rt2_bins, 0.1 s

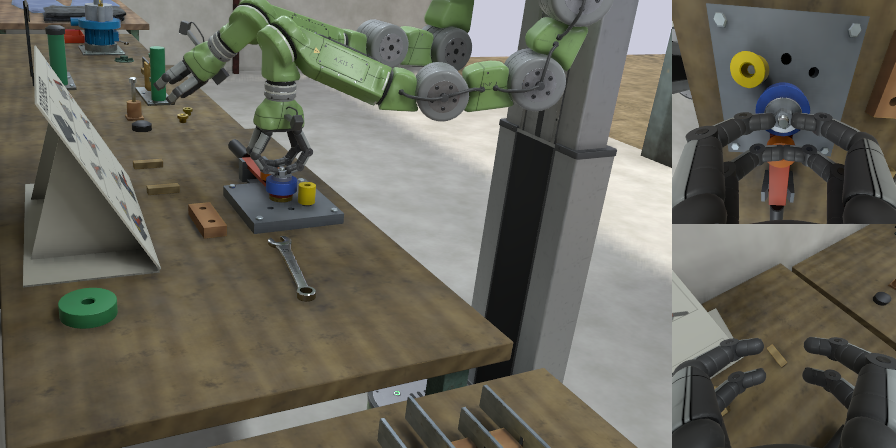R 706 -285 1060, 58 -46 -67, -62 -79 0, 39, tips 19 -27 130, 18 28 130, -18 27 130, -18 -28 130. L 554 -16 959, 0 0 -100, 100 4 0, 13, tips 20 13 131, 18 -16 131, -18 -5 129, -18 5 129. Base. Camera 1017 1226 1424, -40 -83 -39, -91 41 7

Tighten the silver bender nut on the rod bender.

0 128 128 128 128 128 128 177 128 128 128 128 128 128 128 128 128 128 128 128 128 128 128 128 128 123 255 128 128 128 129 128 128 128 128 128 128 128 128 128 128 128
